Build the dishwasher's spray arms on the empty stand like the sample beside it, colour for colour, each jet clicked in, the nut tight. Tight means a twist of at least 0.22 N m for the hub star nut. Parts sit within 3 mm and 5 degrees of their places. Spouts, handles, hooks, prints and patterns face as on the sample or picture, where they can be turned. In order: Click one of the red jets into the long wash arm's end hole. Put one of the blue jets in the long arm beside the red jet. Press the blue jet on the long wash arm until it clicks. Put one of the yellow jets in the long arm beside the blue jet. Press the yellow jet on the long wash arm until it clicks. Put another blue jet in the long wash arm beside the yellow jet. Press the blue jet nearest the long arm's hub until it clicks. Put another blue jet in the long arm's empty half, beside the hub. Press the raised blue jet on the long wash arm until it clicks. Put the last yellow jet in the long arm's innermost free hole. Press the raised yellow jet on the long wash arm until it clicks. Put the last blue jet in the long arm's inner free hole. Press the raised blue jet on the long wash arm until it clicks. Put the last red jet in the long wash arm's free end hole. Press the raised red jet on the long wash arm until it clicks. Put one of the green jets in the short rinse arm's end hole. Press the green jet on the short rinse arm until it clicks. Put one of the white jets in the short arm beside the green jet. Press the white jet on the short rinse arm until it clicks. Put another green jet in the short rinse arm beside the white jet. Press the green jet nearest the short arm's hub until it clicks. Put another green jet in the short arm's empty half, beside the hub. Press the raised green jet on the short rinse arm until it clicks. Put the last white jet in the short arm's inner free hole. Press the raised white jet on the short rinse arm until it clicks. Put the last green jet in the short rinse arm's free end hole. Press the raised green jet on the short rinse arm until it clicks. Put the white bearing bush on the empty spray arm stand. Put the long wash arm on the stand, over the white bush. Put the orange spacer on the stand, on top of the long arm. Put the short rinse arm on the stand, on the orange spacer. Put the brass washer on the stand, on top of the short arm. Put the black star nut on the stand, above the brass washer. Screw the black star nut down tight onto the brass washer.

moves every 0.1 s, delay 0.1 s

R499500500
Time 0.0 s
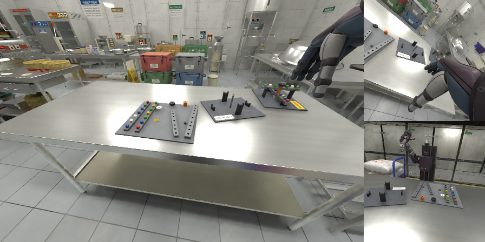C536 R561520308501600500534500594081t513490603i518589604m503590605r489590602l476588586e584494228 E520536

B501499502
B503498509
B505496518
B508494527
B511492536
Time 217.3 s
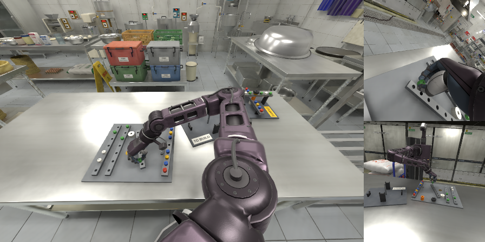C545 R456619312496600498409495459008t513529604i519549605m505551605r492534548l482534543e542562337 E448544

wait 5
R499500499
hold
hold
hold
R501506499499500501500
R501512499
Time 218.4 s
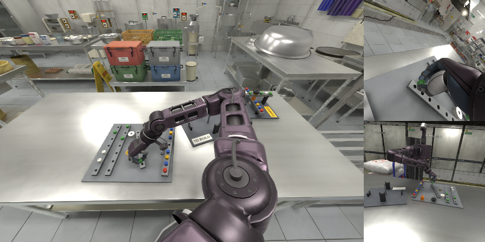C545 R457619312496600498409495459008t513529604i519549605m505551605r492534548l482534543e542562336 E448544

R501513499499500501500t502522491r500501499l500501499
R500511499
R500509499
R500509500
R500509500
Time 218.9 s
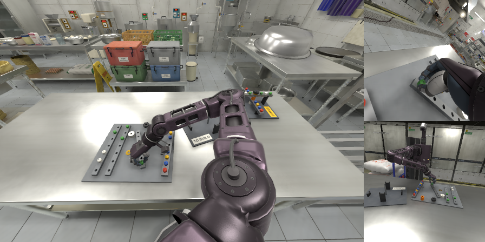C544 R457624312494600496409493459008t512529604i519549605m505551605r492535547l482535543e542564336 E448544

hold
R500504500
R500501500
R500501500
hold
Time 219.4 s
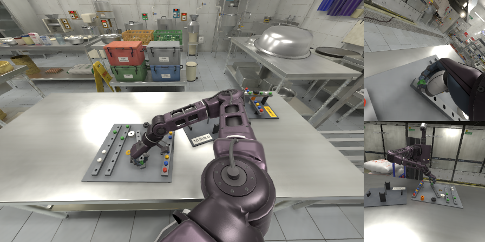C544 R457624312494600496409493459008t512529604i519549605m505551605r492535547l482535542e542564336 E448544

hold
R500501499t501511496i499494498m500494498
R500500499t501500500i500499500m500499500
Rt500498500i500502500m500502500
R500498500t500496500i500504500m500504500
R500492499t500490500i500510500m500510500r500500501l500500501
R499485499t500490500i500511500m500510500r500499503l500498504
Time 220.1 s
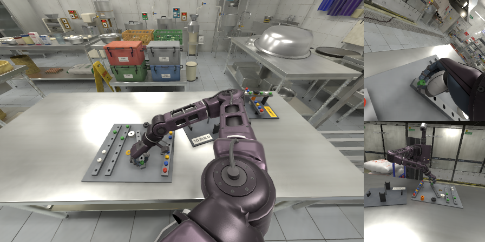C545 R457623312495600496409494459014t512526604i520551605m505554605r492535547l482535542e543564336 E448544

R499481499501500499500t500493500i500507500m500505500r500499506l500499503
R499482499502500498500t500498500l501499505
R499489498m500498500
Rr500500502l501499503
R500499499t501500500r500500502
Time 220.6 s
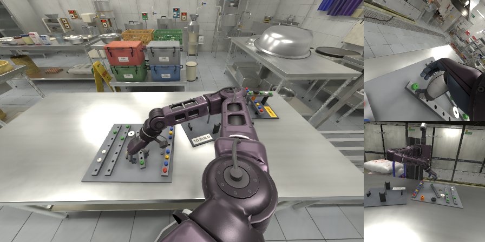C545 R457616312496600498409496459031t512518604i520561605m505561605r492534553l482533548e543562336 E448544

Rl500500501
Rt508492500i498495500m498494500r500498497l500499497
Rt508483501i499495501m498493499
Rt508485501i499490498m499491497
Rt508488500i500490497m500491496r500499497
Rt508490499i500490497m500491496
